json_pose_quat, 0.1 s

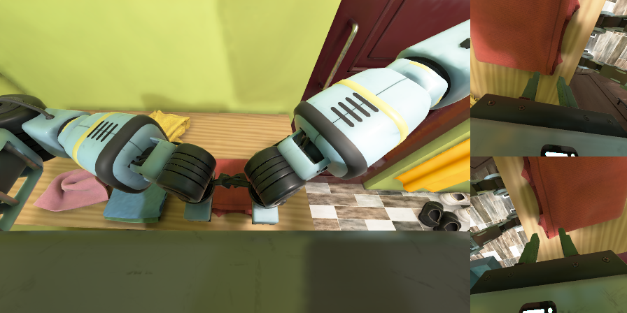R 305 -61 63, 9 -1 -100, 100 -3 9, 39. L 311 73 63, 9 0 -100, -100 3 -9, 35. Base. Head 0 56. Camera 178 0 485, 56 0 -83, 0 -100 0
{"right": {"position": [0.305, -0.061, 0.063], "rotation": [0.036, 0.717, 0.695, 0.027], "gripper": 0.039}, "left": {"position": [0.311, 0.073, 0.063], "rotation": [0.034, -0.695, 0.717, -0.029], "gripper": 0.035}, "base": [0.000, 0.000, 0.000], "head": [0.001, 0.976]}

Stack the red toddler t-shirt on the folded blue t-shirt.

{"right": {"position": [0.309, -0.061, 0.061], "gripper": 0.064}, "left": {"position": [0.314, 0.073, 0.061], "gripper": 0.064}}
